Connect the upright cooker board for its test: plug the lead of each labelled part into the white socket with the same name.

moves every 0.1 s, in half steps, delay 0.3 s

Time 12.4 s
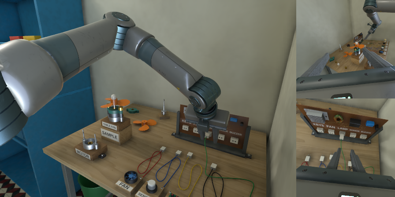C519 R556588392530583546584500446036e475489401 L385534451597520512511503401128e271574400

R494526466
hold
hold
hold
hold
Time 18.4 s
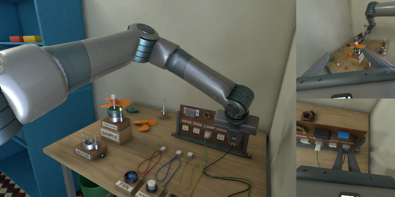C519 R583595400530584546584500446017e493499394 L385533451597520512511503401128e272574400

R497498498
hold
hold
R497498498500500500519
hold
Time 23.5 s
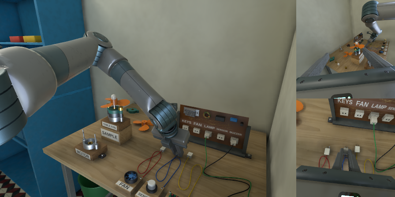C519 R529609402529585544583500444017e451504410 L385534451597520512511503401128e271574400

R501474498
R501448498
R505414499
R514396496
R544400491500498500500
R580420486
R612450482500498500500
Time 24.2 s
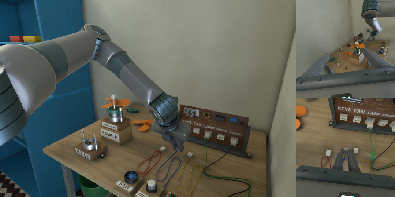C519 R529601402529585544583501444017e450498410 L386534451597520512511503401128e271574400

R631476481500498500500
R638494481
R636506484501498498500
R619522498
R597538512
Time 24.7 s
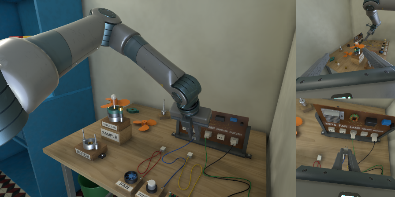C519 R547588400528585544584501445017e462486404 L385534451597520512511503401128e271574400

R569538524
R546530529
R524516523
hold
hold
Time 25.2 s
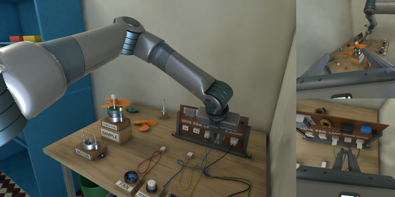C519 R568594401528585545584501446017e481493399 L386534451597520512511503401128e271574400

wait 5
R497496498
hold
hold
hold
R502498504
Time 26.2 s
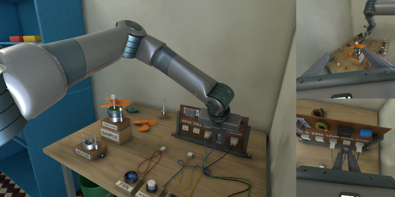C519 R570595403528585545584500446017e482496399 L386534451597520512511503401128e271574400

R505496507
R507496511
R507496511
R507498511
R508496514
R509496517504498498500
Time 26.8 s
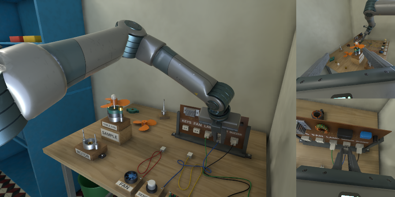C519 R571595405528585545584500446017e482496399 L386534451597520512511503401128e271574400

R509496521505498496500
R509496524507498495500
R509496528507500495500
R511496532510500494500
R512496535
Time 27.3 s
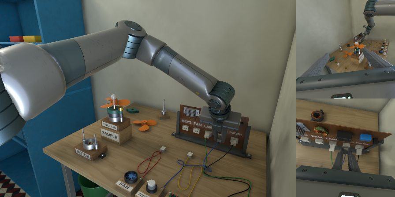C519 R571595406528585544584500446017e483496399 L385533451597520512511503401128e271574400

R510494531
R508494526
R506496517504498498500
R506496506500500500500
R503496499
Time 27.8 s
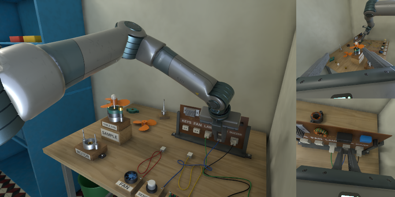C519 R572595407529585545584500446017e482497399 L385533451597520512511503401128e272574400

R498498496
R498498496
hold
R497498498500500500500
hold
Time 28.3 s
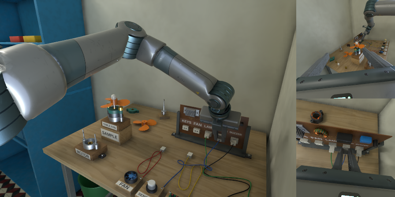C519 R572595407528585544584500446017e482496400 L386534451597520512511503401128e271574400

hold
hold
R498498496500500500519
hold
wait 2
R493486492
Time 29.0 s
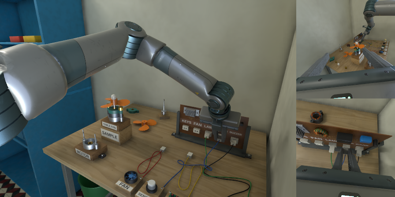C519 R572595407529585544584500446018e482496400 L386534451597520512511503401128e271574400

R482468480
R459454467
R427452458
R400462453
R379478457e425460517
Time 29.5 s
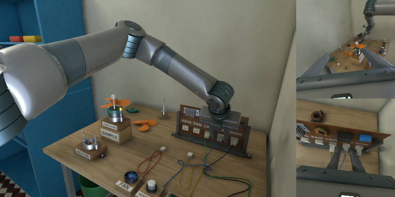C519 R571594405529585544584500446036e482495400 L386534451597520512511503401128e271574400

R372498458e423476520
R372518462e428492521
R388534465499500502500e438518524
R414544473
R444542481
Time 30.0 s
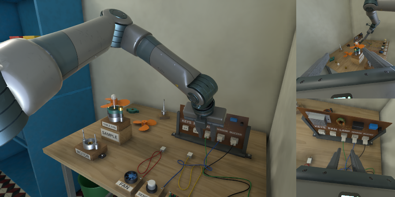C519 R553588398529584545584499446036e470487402 L386534451597520512511503401128e271574400

R469528489
hold
hold
hold
hold
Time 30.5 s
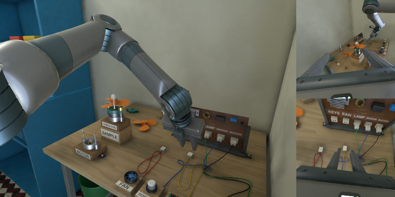C519 R536595393529585544584500446036e461491406 L385534451597520512511503401128e271574400

R507518508
R512540519
R517560526
R520564530
R516556523502500501500
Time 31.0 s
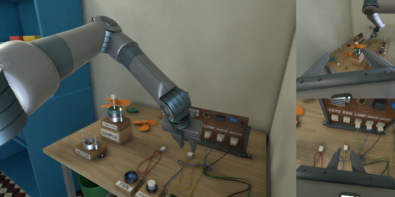C519 R536596393529585544584500446036e461492406 L385534451597520512511503401128e271574400

R512542516
R505524507
hold
R500502500
hold
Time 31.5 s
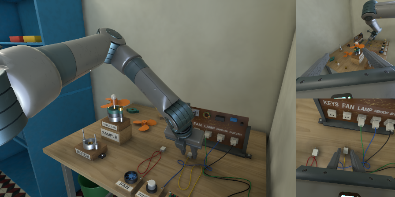C519 R540608398528585545584501446036e464501407 L386534451597520512511503401128e271574400

R501498498500500500464
hold
R499498497
hold
hold
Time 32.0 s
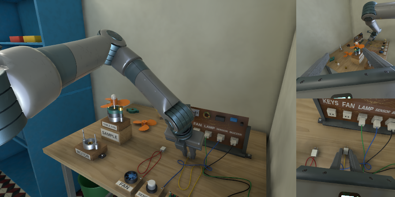C519 R540609399528585545584501446017e464502407 L385534451597520512511503401128e271574400

hold
R498476499
R500454500
R500422500
R497404505
R488400528
R479414557
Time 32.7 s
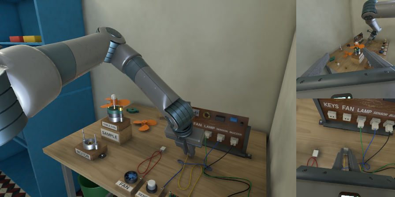C519 R540605399528585545584501446017e464500407 L386534451597520512511503401128e271574400

R471446585
R470480603
R481514600
R495534588
R508536565
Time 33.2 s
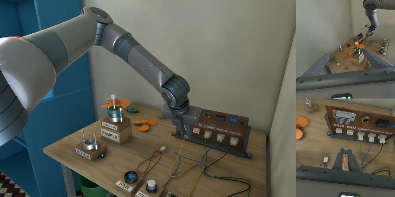C519 R537589408528585545584501446017e455485406 L385534451597520512511503401128e271574400

R514528547
R513516526
hold
hold
hold
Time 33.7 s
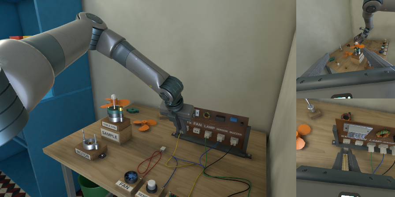C519 R536595423528585544584501446017e449489408 L386534451597520512511503401128e271574400

hold
R499498497
hold
R500498496
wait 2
R503498502
R506498506
R507498511498500499500
R509498512
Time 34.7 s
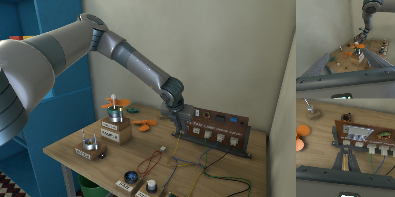C519 R537595424528585545584501446017e449490408 L385534451597520512511503401128e271574400

R509498512501498498500
R508498514
R509498517504500498500
R511498520506500497500
R514496524507500495500
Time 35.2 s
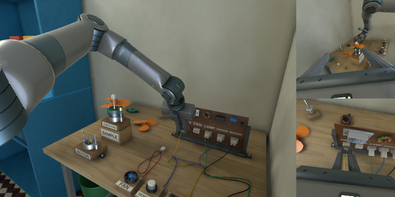C519 R538595426528585544584500446017e450490408 L385534451597520512511503401128e271574400

R514496524509500496500
R516496528510500494500
R517494531
R515494530
R512494523
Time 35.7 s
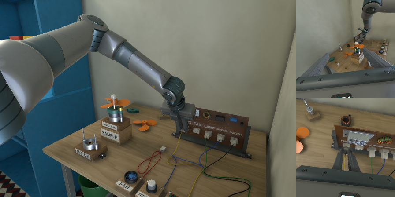C519 R539595427528585545584500446017e450491408 L385533451597520512511503401128e271574400

R510496515504500498500
R506496506501500498500
R503498499500500500500
R500498496
R499498495
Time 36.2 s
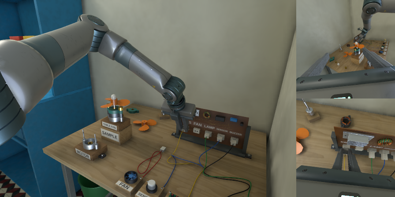C519 R539595428528585545584500446017e451491408 L385533451597520512511503401128e271574400

hold
hold
hold
hold
hold
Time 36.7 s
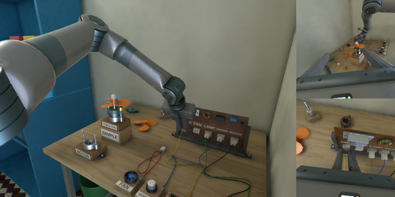C519 R539595428529585545584500446017e450491408 L386534451597520512511503401128e271574400

R499498495500500500519
hold
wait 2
R495488493
R486470480
R466456459
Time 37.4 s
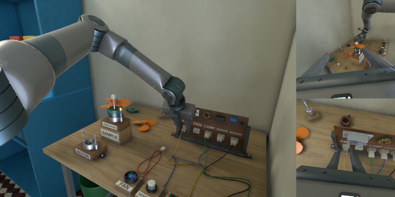C519 R539595427529585545584500446036e450491408 L385534451597520512511503401128e271574400

R440454440
R419464425
R401480419
R397498419
R397520422
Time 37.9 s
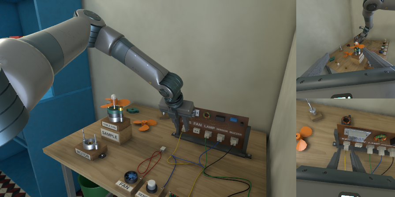C519 R535590422529585545584500446036e446486407 L386534451597520512511503401128e271574400

R412536433
R432546446
R455542462
hold
hold
